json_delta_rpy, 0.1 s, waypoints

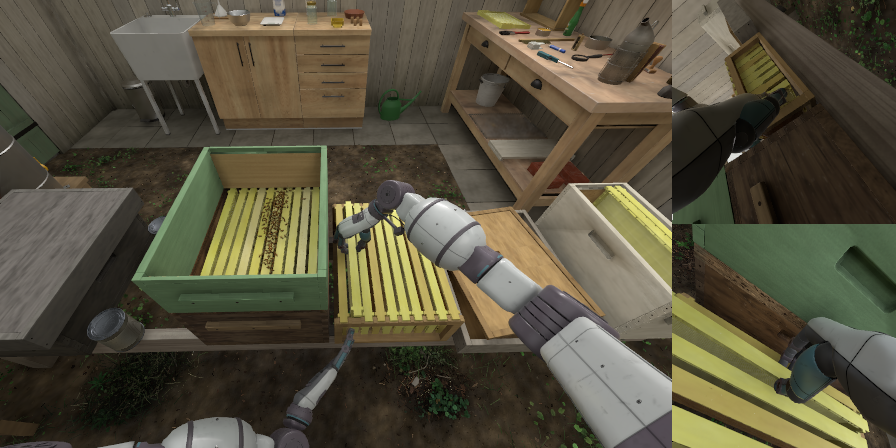R 736 -54 688, 2 0 -100, -2 100 0, 19, tips 21 38 153, 30 77 154, 6 77 154. L 459 74 591, 95 32 -3, -31 95 7, 31, tips 72 -128 92, 37 -177 120, 2 -180 136. Base. Head 0 49. Camera 204 0 1419, 66 0 -75, 0 -100 0

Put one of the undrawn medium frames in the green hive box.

{"right": {"position": {"x": -2.1, "y": 0.9, "z": 46.2}, "rotation": {"roll": 0.4, "pitch": 0.6, "yaw": 0.1}, "grip": 0.04, "thumb": {"thumb_x": 4.7, "thumb_y": 37.2, "thumb_z": -15.5}, "index": {"index_x": -0.7, "index_y": -25.0, "index_z": -9.9}, "middle": {"middle_x": 0.4, "middle_y": -13.9, "middle_z": -5.9}}, "left": {"position": {"x": -18.7, "y": -54.9, "z": -13.7}, "rotation": {"roll": -0.2, "pitch": 0.5, "yaw": 0.8}, "grip": 0.29, "thumb": {"thumb_x": 0.2, "thumb_y": 0.0, "thumb_z": 0.0}, "index": {"index_x": -0.1, "index_y": -0.2, "index_z": -0.2}, "middle": {"middle_x": 3.0, "middle_y": -8.0, "middle_z": -9.0}}, "base": {"forward": -0.5, "left": 0.7, "turn_left": 0.0}, "head": {"pan": -0.3, "tilt": 0.1}}
